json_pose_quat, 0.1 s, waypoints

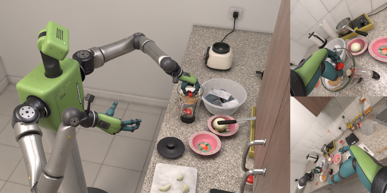R 485 -118 439, 11 95 -29, 92 -21 -32, 96, tips 15 -12 123, 23 105 124, 6 106 125, -10 40 70, -22 39 62. L 577 386 181, 8 3 -100, -84 -53 -8, 23, tips 14 -28 124, 24 -66 125, 5 -67 125, -10 -43 56, -22 -41 51. Camera 998 -985 1388, -34 68 -65, 90 43 -2
{"right": {"position": [0.485, -0.118, 0.439], "rotation": [0.467, -0.682, -0.423, -0.372], "gripper": 0.096, "thumb": [0.015, -0.012, 0.123], "index": [0.023, 0.105, 0.124], "middle": [0.006, 0.106, 0.125], "ring": [-0.010, 0.040, 0.070], "little": [-0.022, 0.039, 0.062]}, "left": {"position": [0.577, 0.386, 0.181], "rotation": [0.030, -0.876, 0.482, -0.027], "gripper": 0.023, "thumb": [0.014, -0.028, 0.124], "index": [0.024, -0.066, 0.125], "middle": [0.005, -0.067, 0.125], "ring": [-0.010, -0.043, 0.056], "little": [-0.022, -0.041, 0.051]}}

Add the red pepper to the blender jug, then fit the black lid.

{"right": {"gripper": 0.078, "thumb": [0.015, 0.000, 0.124], "index": [0.024, 0.090, 0.125], "middle": [0.006, 0.093, 0.125], "ring": [-0.010, 0.040, 0.066], "little": [-0.021, 0.039, 0.061]}, "left": {"position": [0.577, 0.385, 0.181], "rotation": [0.029, -0.876, 0.480, -0.026], "gripper": 0.024, "thumb": [0.014, -0.027, 0.124], "index": [0.024, -0.067, 0.125], "middle": [0.005, -0.068, 0.125], "little": [-0.021, -0.041, 0.051]}}
